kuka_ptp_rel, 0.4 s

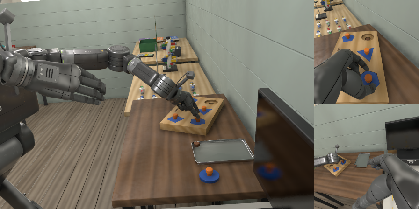R joints 73 44 -32 106 -85 77 -123, 460 -100 1174, -24 74 -63, 96 29 -2, 96, tips 15 -12 123, 21 106 124, 4 106 125, -13 107 122, -28 104 102. L joints 87 44 -96 79 41 -92 154, 621 413 893, 52 13 -84, 24 -97 0, 22, tips 16 -21 124, 16 -72 126, 7 -44 67, -10 -42 57, -22 -41 52. Torso joints 266. Camera 878 -621 1377, -36 85 -38, 93 35 -8

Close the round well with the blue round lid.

L: PTP_REL {A1 1.95, A2 -7.31, A3 -0.96, A4 -0.31, A5 0.02, A6 1.63, A7 -2.11}
L: GRIP(28.4)
L: SET_index({index_x 0.0, index_y -1.0, index_z 0.0})
L: SET_middle({middle_x -1.0, middle_y -0.1, middle_z 3.2})
L: SET_ring({ring_x 0.1, ring_y 1.3, ring_z 5.9})
L: SET_little({little_x 0.8, little_y 1.0, little_z 5.1})
